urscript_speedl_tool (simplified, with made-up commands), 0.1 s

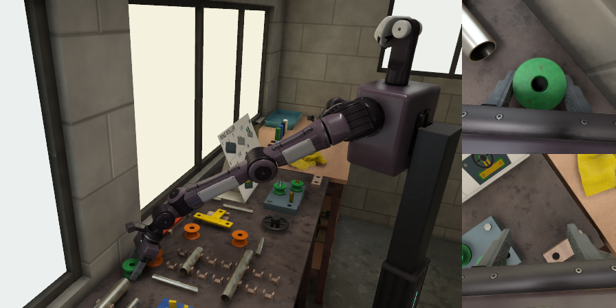R 407 639 1687, -31 88 36, 77 0 64, 76. L -293 806 960, -48 85 -23, -43 0 90, 61. Base. Camera 822, 2 37 93, 100 -4 0

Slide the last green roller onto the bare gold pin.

right: speedl(in_tool([0.000, 0.000, 0.000, 0.00, 0.00, 0.00]), a=5)
right: rq_move(79)
left: speedl(in_tool([0.009, 0.002, -0.004, 0.00, 0.00, 0.00]), a=5)
left: rq_move(137)
set_base([0.000, 0.000, 0.00])
